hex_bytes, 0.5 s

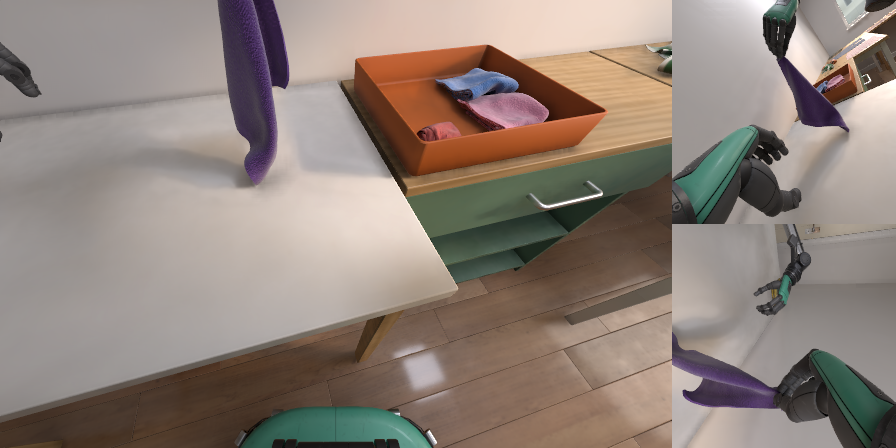R -99 -38 350, -14 64 75, -99 -1 -17, 0, tips 16 40 124, 16 57 125, 4 52 126, -13 48 122, -27 50 109. L -367 135 259, 32 89 32, -62 46 -64, 50, tips 15 -14 124, 21 -79 125, 4 -80 125, -13 -80 122, -27 -82 109. Base. Head 0 32. Camera 1087, 0 80 59, 100 0 0

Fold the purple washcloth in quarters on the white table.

70B7FD73279871276DFFF80080080080080080080080080080080080080080080082881F7EF8B181583879E800800800800800800800800800800800800800800800800800800800800
